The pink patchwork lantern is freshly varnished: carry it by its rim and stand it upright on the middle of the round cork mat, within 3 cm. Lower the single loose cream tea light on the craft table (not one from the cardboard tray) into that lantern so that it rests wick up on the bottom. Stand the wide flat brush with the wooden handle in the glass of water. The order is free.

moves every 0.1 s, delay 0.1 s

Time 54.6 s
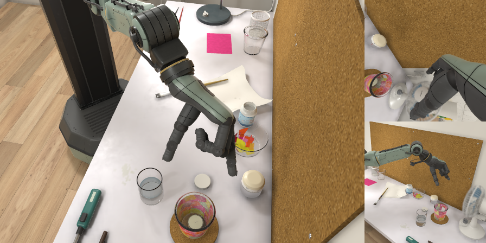C550 R513620330484577438597500475077t520491648i520620650m508553589r486549580e452594443

R500492500e499489500
hold
hold
hold
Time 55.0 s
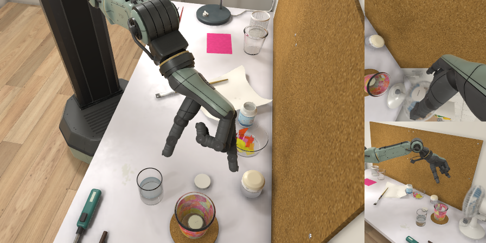C550 R513617330484577438597500475077t520491648i520620650m508553589r486549580e452589444

hold
hold
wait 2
Rt500498500i500504499
Rt500497499i500505498
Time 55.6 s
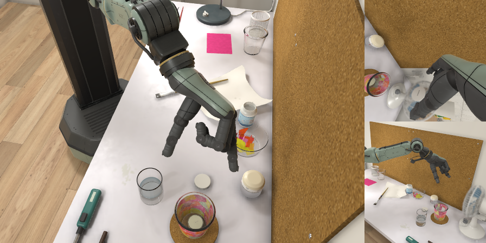C550 R513617330484577438597500475077t520491648i520620650m508553589r486549580e452589444

Rt500497499
hold
hold
hold
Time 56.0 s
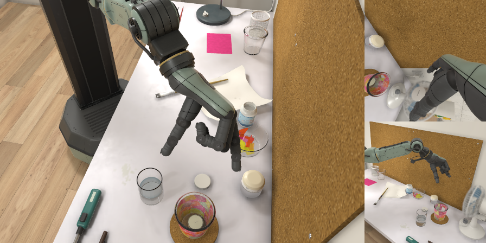C550 R513617330484577438597500475082t520487647i520625648m508553589r486549580e452589444

hold
R500505511502502499500t500504501i500491502
R500511522503504497500t500508501i500487502
R501515529503506497500t500511501i500485501
R501516534504508497500t500510501i500488500
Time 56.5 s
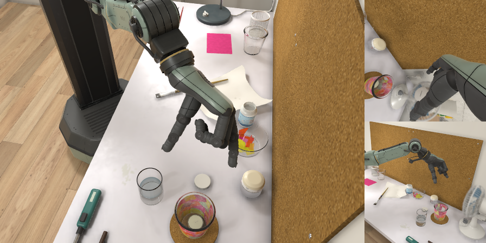C550 R513619335484578440596498473075t520490648i520617650m508553589r486549580e452597446

R501519538505509496500t500507501i500489500
R501522542505510495500t500505499i500490494
R501524546506511495500t500504498i500489488
R501525548507511495500t500506499i501490484
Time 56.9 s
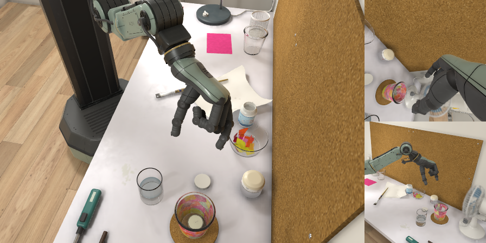C550 R513627352482583447592494460056t520502650i520601649m508553589r486549580e452617456

R501524548507511495500t500508499i502491486
R501524548506512495500t500509495i502491492
R501525548506512495500t501511487i502491497
R501525548507511495500t502511482i501494500
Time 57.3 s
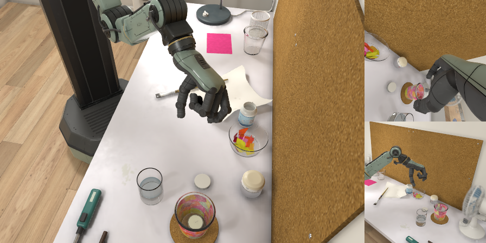C550 R513638374482589458583491445040t520511648i522588631m508553590r486549580e452634469

R500524548507511495500t502510485i501495500
R500524548507511495500t501510492i500496500
R501525548507511495500t500510497
R501525548507511495500t500508499
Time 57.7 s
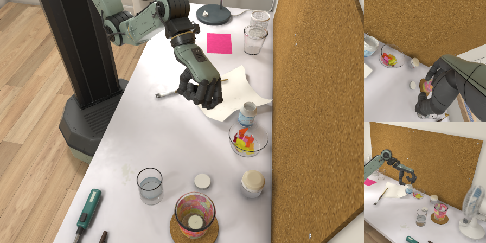C550 R513649396484594469572490431022t522525630i523580631m508553589r486549580e450646483

R500525548506511495500t500503500
R500525548506511495500t500501500
R500524548507511495500t500502500
R500524548507511495500t500500499i500498499m500500499r500500499
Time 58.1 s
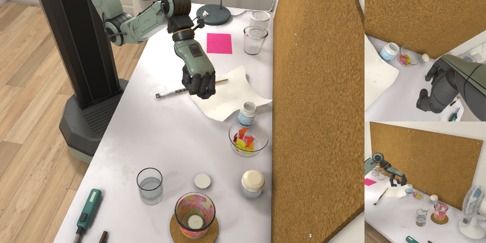C550 R513660417488597480558491419015t522532629i523579631m508553589r486549580e446655496

R501525548507511495500i500500499m499500500r500499500
R500525548507511495500t500501500i500501500
R500524547506511495500i500501501m500500501
R500523545506510496500
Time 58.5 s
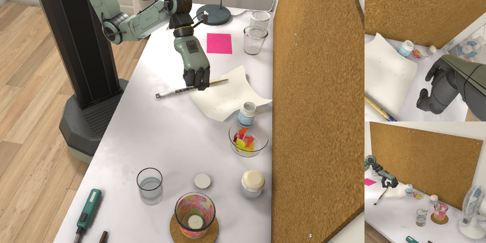C550 R514671439494599491543495410014t522532628i523578630m507553589r486548580e440662509

R500520539505509496500
R500515528504507497500r500501500
R500509517503504498500
R500504507
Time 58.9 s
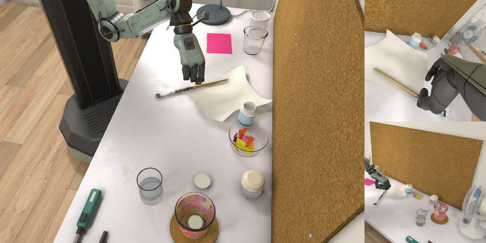C550 R514680456499600498530499405013t522534629i523579631m508552590r486548580e434666518

R500501502
hold
hold
R501512500
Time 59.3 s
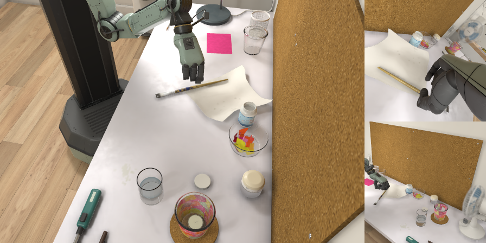C550 R514681458500600500529500404013t522534629i523579631m508552590r486549580e433666518

R501523499
R501525499
R501521500
R501518500
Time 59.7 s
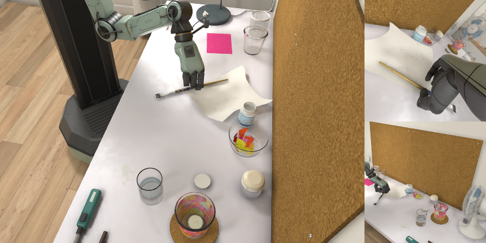C550 R514690458500600500529500404013t522534629i523579631m508552590r486549580e430667520

R500515500
R500508500
R500502500
hold
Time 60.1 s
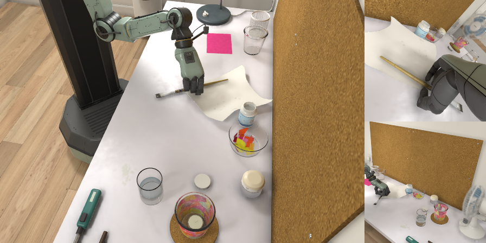C550 R514695458500600500529500404013t522534629i523579631m508552590r486549580e428667521

hold
Rt500503500i500496500
Rt500505500i500495500
Ri500495500
Ri501495500
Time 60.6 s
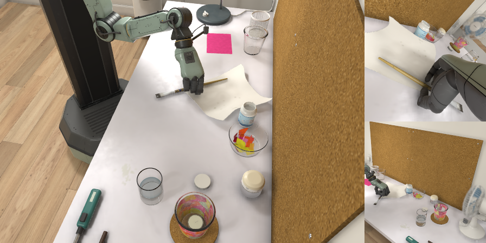C550 R514695458500600500529500404008t522537629i524575631m508552590r486549580e428667521

Ri501494500
Rt500501500i501494500
Rt500502500i500494500
Rt500503500i500494500
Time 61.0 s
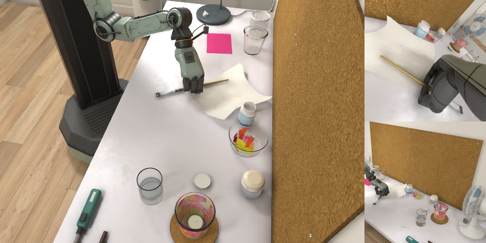C550 R514695458500600500529500404002t522539629i525569631m508552590r486549580e428667521

Rt500499500i500497500
Rt501503499i501497498m500500499r500500499
Rt501506498i501495497m500500496r500500497
Rt501507497i501494496r500500496
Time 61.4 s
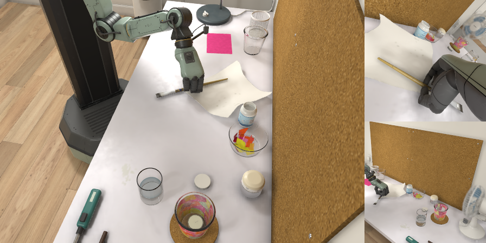C550 R514695458500600500529500404001t522539629i525566631m508552589r486549579e428667521

Rm500500496
Rm500500496r500500497
Rm500500496r500500497
Rm500500496r500500497
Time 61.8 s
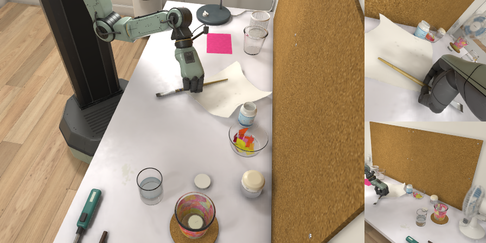C550 R514695458500600500529500404000t522541628i525565631m508553584r486549575e428667521

Rm500500496r500501497
Rm500500496r500501497
hold
R500501500m500501497r500501497
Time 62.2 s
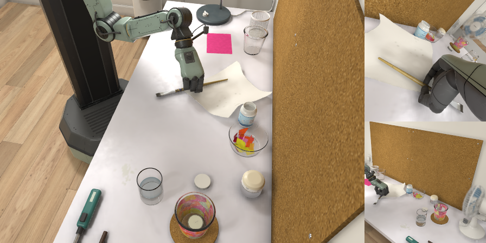C550 R514695458500600500529500404000t522541628i525565631m508553579r486550571e428667521

hold
hold
R500494500m500501499r500501498
R500487500
R500483500
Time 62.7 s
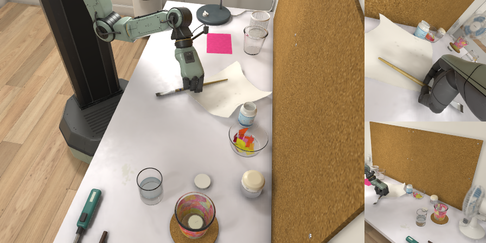C550 R514694458500600500529500404000t522541628i525565631m508554576r486551568e429667520

R500482500
R500485500
R500488500
hold
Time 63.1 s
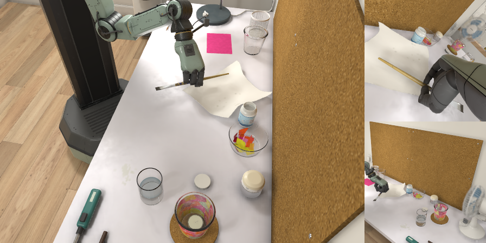C550 R514687458501600500529500404000t522541628i525565631m508555576r486552567e431667519

R500498500
hold
hold
R500487498500501500500
R499474496500501499500
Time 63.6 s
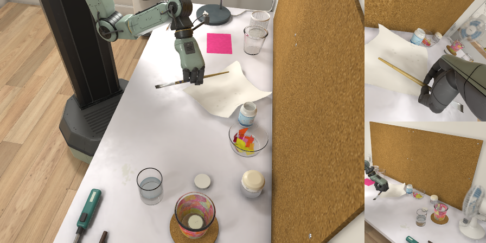C550 R514685458500600500529500404000t522541628i525565631m508555576r486552567e432666519

R498465495500501499500
R498460494500502498500
R498457492499502498500
R497458490499502497500
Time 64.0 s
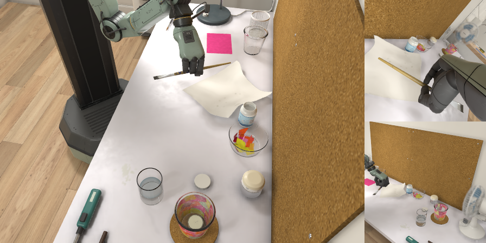C550 R514670456503600499527499404000t522541628i525565631m508555576r486552567e438664515

R496459486499503496500
R495461482498505495500
R494465476498506493500
R493469472497507492500
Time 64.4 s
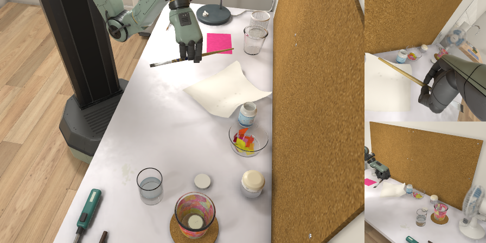C550 R512652450509600497521495402000t522541628i525565631m508555576r486552567e445660509

R491473466496508490500
R489478462496509488500
R488484459496510487500
R488489457495511486500
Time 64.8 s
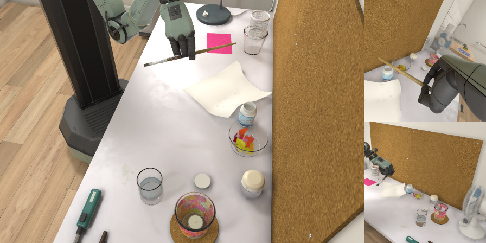C550 R509639435524597490508488401000t522541628i525565631m508555576r486552567e446657501

R488493456495511485500
R489495457495511485500
R489496457495511486500
R488497457495512486500
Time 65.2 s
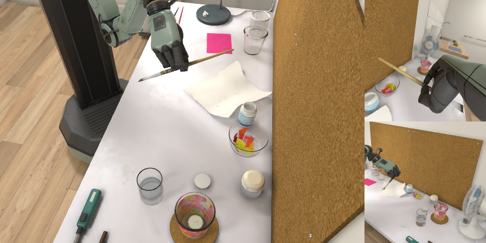C550 R505635415542588479488483402000t522541628i525565631m508555576r486552567e441657496

R489496457494512486500
R490496457494511486500
R490497456495511485500
R489497456495512485500
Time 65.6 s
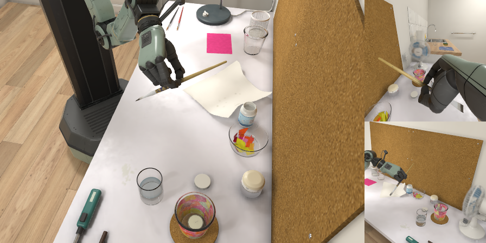C550 R501633394555576465468481407000t522541628i525565631m508555576r486552567e437657492

R489497457495512486500
R490497458494511486500
R491496457494511486500
R491497457495512486500
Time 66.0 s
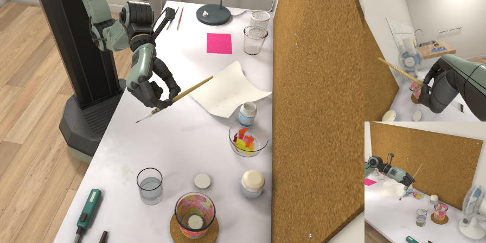C550 R497630374563560450449484416000t522541628i525565631m508555576r486552567e435655487

R491497457495512486500
R491497457495511486500
R491497458495511486500
R492498460495511487500
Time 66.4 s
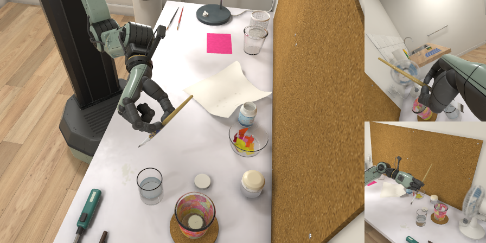C550 R493628354564542436433492426000t522541628i525565631m508555576r486552567e436650479

R495498469496509490500
R497498480498506493500
R499499491499503496500
hold
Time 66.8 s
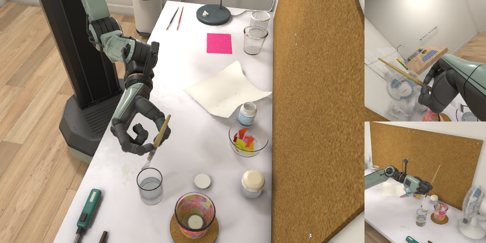C550 R490626339561529426423500436000t522541628i525565631m508555576r486552567e438644472

hold
hold
R500500500
R500506500500500499500
R500515500500501497500
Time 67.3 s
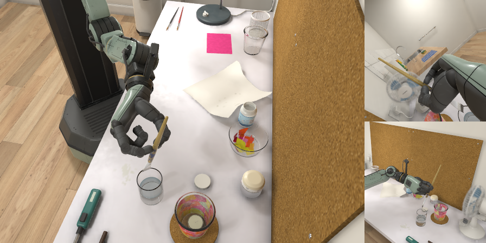C550 R490626339561528426423500437000t522541628i525565631m508555576r486552567e438644472

R499523501501501497500
R499527502
R499528502501501499500
R499527501502501500500
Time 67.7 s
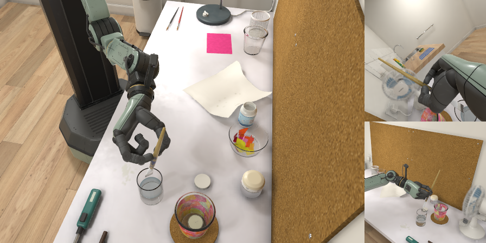C550 R489635339561526425422504437000t522541628i525565631m508555576r486552567e437646474

R500526501502500502500
R500526500503500502500
R500523500504500502500
R501518499503500503500
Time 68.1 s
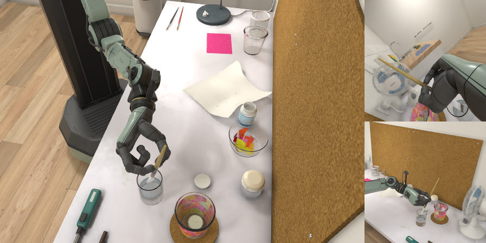C550 R489647339560530426422505438000t522541628i525565631m508555576r486552567e436648475

R502515498503500503500
R502514498504500503500
R502514498504500503500
R502513498504500503500
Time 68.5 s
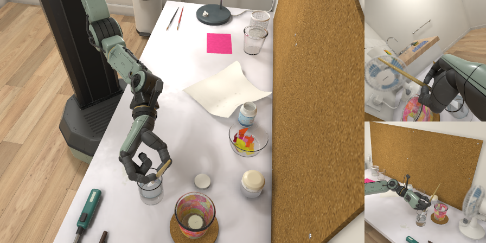C550 R490655339559536428421504438000t522541628i525565631m508555576r486552567e437647474

R501508499
R500504500
hold
hold
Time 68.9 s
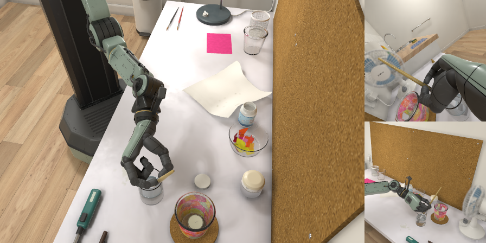C550 R490659338558540429421504438000t522541628i525565631m508555576r486552567e438646473

hold
R499500501t500502499i501497498
R499500502t499500500i500499500
R498500502t500499500i500501500
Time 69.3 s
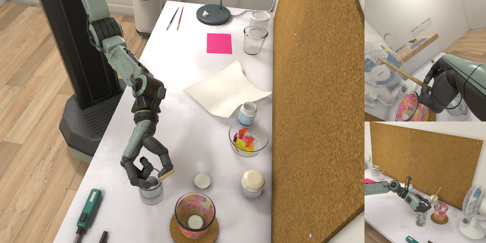C550 R490659338558540429421504438000t522541628i525565631m508555576r486552567e438646474

R498500502
R498500503t501499500i500502500
R497499505t501498500
R493494509t500495500i499506500m500499503r500499502
